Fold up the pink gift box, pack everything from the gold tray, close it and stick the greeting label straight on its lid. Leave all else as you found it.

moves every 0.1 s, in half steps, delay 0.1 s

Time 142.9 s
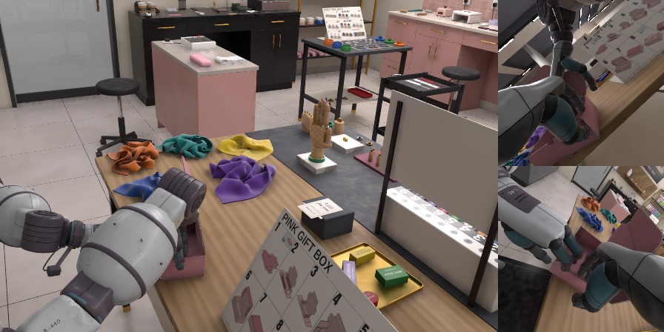C526 R462673483509599494480508598042t522528653i531592655m505589655e411644367 L440681485550582528419555482034t522470654i531419654m505413655e308665545

R492466476509518500500i499496499 L472446546i499497501
R485482468511522501500 L476466535i499492502
R488482467511524501500 L489488512i499492502
R492484467511524501500e447504462 Li500495501
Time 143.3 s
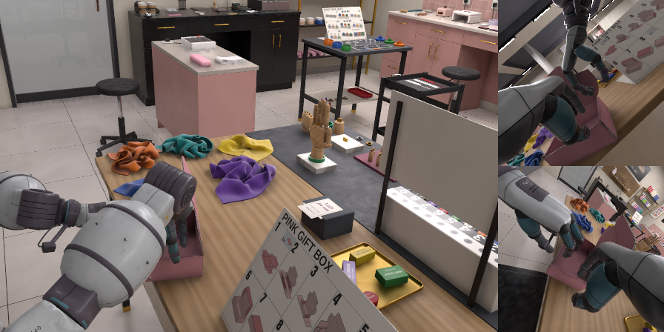C526 R460665479509600499493501600040t522528653i530589655m505589655e407642361 L436672492549583528418555482035t522470654i530418654m505413655e305663551

R494488468511522501500i500499500
R494494481506512501500 Li500499500
R496498496502504501500
hold
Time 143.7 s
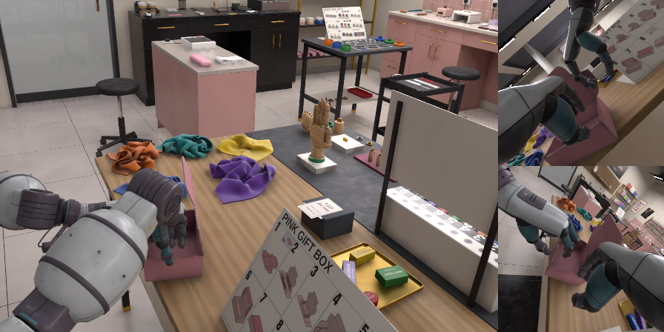C526 R459663474509599505506494600040t522528653i530588655m505589655e398642354 L436672492549583528418555482036t522470654i530414655m505413655e305663551

hold
hold
hold
R497504496
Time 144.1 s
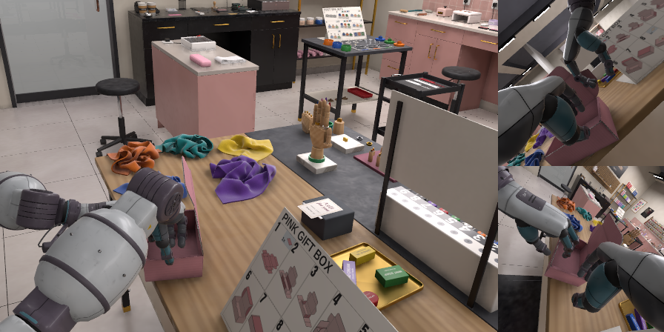C526 R459663474509599505506495600040t522528653i530588655m505589655e398642354 L436672492549583528418555482036t522470654i530414655m505413655e305663551

R496504498 L501500498
hold
hold
hold
L495494540490506520500t500497500i500503500m500504500e511482546
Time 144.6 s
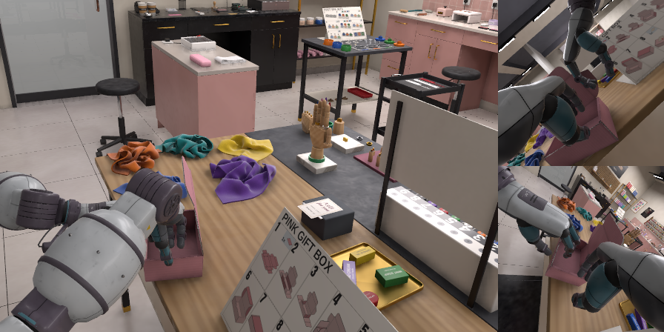C526 R459663474509599505506495600040t522528653i530588655m505589655e397642354 L436672492549583528418555482036t522470654i530414655m505413655e305663551

L493486580481510537500t500493499i500505499m500502499e518466583
R499500502 L493484597476510544500t500498500i500502500m500501500e523456597
L493494595476510548500t500499500m500501500
L493510589476512548500
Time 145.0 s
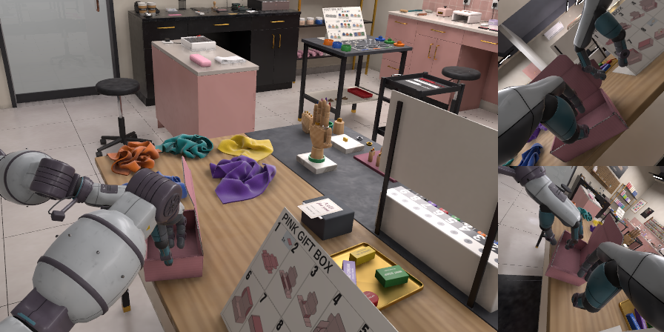C526 R458663474509599505506495600040t522528653i530588655m505589655e397642354 L435671505531594516408534482029t522466653i530418654m505416654e308657565

L495526576478510543500
L498540548486506527500
L502546519
L501548503e487502498
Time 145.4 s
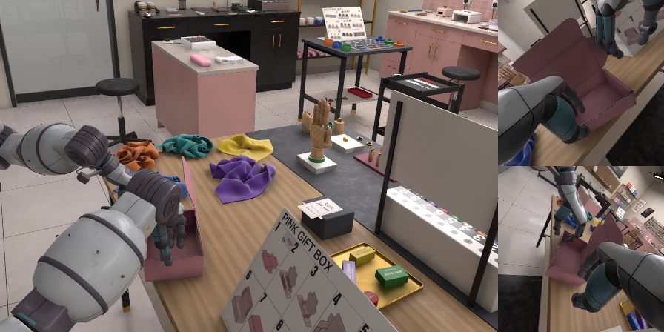C526 R458663474509600505506495600040t522528653i530588655m505589655e397642354 L433676520503600501401504486030t522467653i530417655m505417654e311649579

L501544498t500498500i500503500m500502500e488502496
L502528501t500495500i500506500m500505500
hold
L500502500t500495500i500506500m500505500
